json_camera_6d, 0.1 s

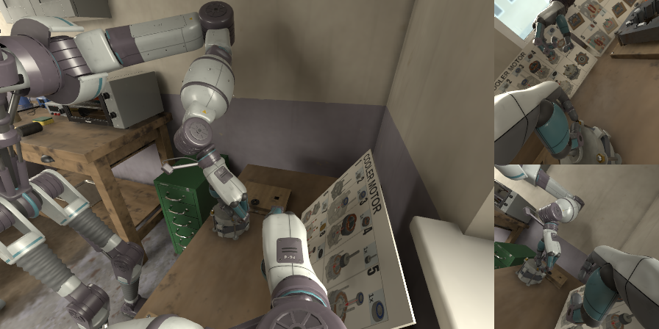R 61 164 438, 11 42 90, 7 -91 41, 19, tips 24 31 133, 25 86 135, 8 54 93. L -35 148 641, 16 77 61, -74 -32 59, 0, tips 24 -45 134, 27 -71 136, 9 -55 81. Base. Camera 535, -4 -86 -51
{"right": {"position": [0.061, 0.164, 0.438], "rotation": [-0.992, -0.022, 0.126, 0.073, -0.907, 0.415], "gripper": 0.019, "thumb": [0.024, 0.031, 0.133], "index": [0.025, 0.086, 0.135], "middle": [0.008, 0.054, 0.093]}, "left": {"position": [-0.035, 0.148, 0.641], "rotation": [-0.655, 0.545, -0.523, -0.740, -0.320, 0.592], "gripper": 0.000, "thumb": [0.024, -0.045, 0.134], "index": [0.027, -0.071, 0.136], "middle": [0.009, -0.055, 0.081]}, "base": [0.000, 0.000, 0.000]}

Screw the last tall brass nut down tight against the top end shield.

{"right": {"position": [0.062, 0.164, 0.438], "rotation": [-0.992, -0.022, 0.126, 0.073, -0.907, 0.415], "gripper": 0.019, "thumb": [0.024, 0.030, 0.133], "index": [0.025, 0.086, 0.135], "middle": [0.008, 0.055, 0.093]}, "left": {"position": [-0.036, 0.149, 0.643], "rotation": [-0.318, 0.632, -0.707, -0.943, -0.135, 0.303], "gripper": 0.001, "thumb": [0.024, -0.041, 0.133], "index": [0.027, -0.073, 0.136], "middle": [0.009, -0.055, 0.083]}, "base": [0.000, 0.000, 0.000]}
